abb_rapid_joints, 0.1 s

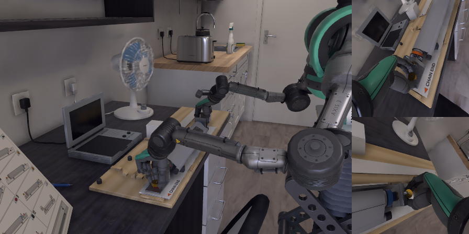R joints 20 22 -26 103 -7 -90 63, 509 -224 42, -1 -1 -100, 79 -62 0, 25, tips 15 28 125, 24 66 126, 7 69 126, -10 43 56, -22 42 51. L joints 19 49 -18 92 70 -59 -33, 504 301 42, -1 0 -100, -75 67 0, 24, tips 19 -28 124, 23 -69 125, 4 -66 125, -10 -43 56, -22 -42 51. Torso joints 265. Base. Camera 182 1004 511, 33 -89 -33, -94 -35 0
T_ROB_R: MoveAbsJ [19.9,22.0,-25.7,103.5,-7.3,-90.4,62.6], vmax, fine, tool0;
T_ROB_R: g_MoveTo 24.8;
T_ROB_R: Set_thumb [15.4,27.6,124.6];
T_ROB_R: Set_index [24.4,66.0,125.5];
T_ROB_R: Set_middle [7.3,68.8,126.0];
T_ROB_R: Set_ring [-10.1,43.4,55.6];
T_ROB_R: Set_little [-21.9,41.6,50.8];
T_ROB_L: MoveAbsJ [19.4,49.4,-18.2,92.4,70.3,-59.3,-33.4], vmax, fine, tool0;
T_ROB_L: g_MoveTo 24.3;
T_ROB_L: Set_thumb [18.6,-28.0,123.9];
T_ROB_L: Set_index [23.4,-68.9,125.3];
T_ROB_L: Set_middle [4.4,-65.6,124.7];
T_ROB_L: Set_ring [-10.3,-43.0,55.9];
T_ROB_L: Set_little [-22.0,-41.8,50.8];
Set_torso [265.4];
Set_base [0.0,0.0,0.0];

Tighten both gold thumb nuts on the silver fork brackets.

T_ROB_R: MoveAbsJ [19.9,22.0,-25.7,103.4,-7.1,-90.4,62.4], vmax, fine, tool0;
T_ROB_R: g_MoveTo 37.6;
T_ROB_R: Set_thumb [15.4,21.0,124.6];
T_ROB_R: Set_index [23.3,74.1,125.0];
T_ROB_R: Set_middle [7.4,72.7,126.0];
T_ROB_R: Set_ring [-10.1,41.8,59.7];
T_ROB_R: Set_little [-21.4,40.0,53.8];
T_ROB_L: MoveAbsJ [19.5,49.4,-18.3,92.4,70.3,-59.4,-33.4], vmax, fine, tool0;
T_ROB_L: g_MoveTo 37.7;
T_ROB_L: Set_thumb [16.4,-21.6,124.0];
T_ROB_L: Set_index [23.6,-74.2,125.4];
T_ROB_L: Set_middle [6.0,-73.3,124.7];
T_ROB_L: Set_ring [-10.3,-42.4,59.5];
T_ROB_L: Set_little [-21.6,-40.2,53.9];
Set_base [0.1,0.1,0.0];
